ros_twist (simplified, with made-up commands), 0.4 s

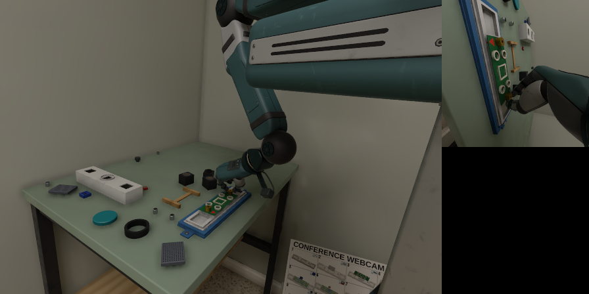R 374 6 840, 41 -44 -80, 74 67 2, 3, tips 15 34 124, 16 60 126, 6 43 74. Base. Camera -108 387 1133, 79 -55 -26, -55 -83 8

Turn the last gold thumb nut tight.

twist: {linear: {x: 0.004, y: -0.008, z: 0.003}, angular: {x: 1.22, y: 0.51, z: -1.53}}
gripper: {position: 0.001}
thumb: {thumb_x: 0.003, thumb_y: 0.029, thumb_z: -0.008}
index: {index_x: 0.004, index_y: -0.029, index_z: -0.011}
middle: {middle_x: 0.000, middle_y: 0.000, middle_z: -0.013}
cmd_vel: {linear: {x: 0.000, y: 0.000}, angular: {z: 0.000}}
